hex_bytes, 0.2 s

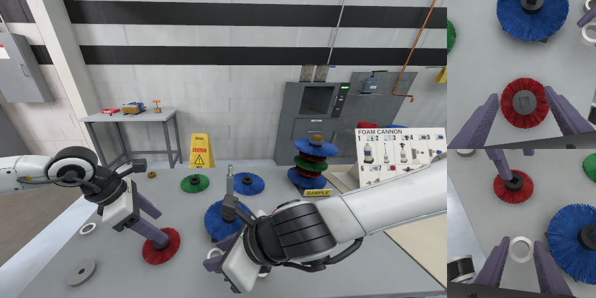R -19 395 218, -48 82 33, 56 -1 83, 41. L -186 384 291, 35 91 21, 52 0 -86, 78. Base. Camera 469, 0 43 90, 100 0 0

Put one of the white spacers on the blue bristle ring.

9818FA66871D7EB928C2580080080080080080063D800800800
